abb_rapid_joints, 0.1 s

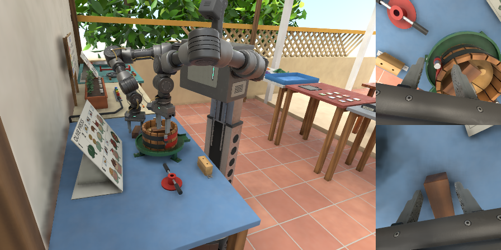R joints 87 37 -123 121 -61 -20 -57, 388 -262 858, 0 0 -100, 74 -68 0, 60. L joints 107 8 -111 115 -66 8 18, 432 65 1019, 0 0 -100, 4 -100 0, 50. Torso joints 807. Base. Camera 978 794 1471, -63 -65 -43, -74 68 5
T_ROB_R: MoveAbsJ [86.5,37.3,-122.5,121.5,-60.7,-20.0,-57.5], vmax, fine, tool0;
T_ROB_R: g_MoveTo 59.7;
T_ROB_L: MoveAbsJ [107.3,7.9,-111.4,114.7,-65.8,7.9,17.8], vmax, fine, tool0;
T_ROB_L: g_MoveTo 50.3;
Set_torso [807.1];
Set_base [0.0,0.0,0.0];

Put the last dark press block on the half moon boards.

T_ROB_R: MoveAbsJ [86.5,37.3,-122.6,121.4,-60.6,-20.0,-57.6], vmax, fine, tool0;
T_ROB_L: MoveAbsJ [105.2,13.8,-115.0,112.5,-65.1,5.4,24.1], vmax, fine, tool0;
Set_base [0.2,0.0,0.0];
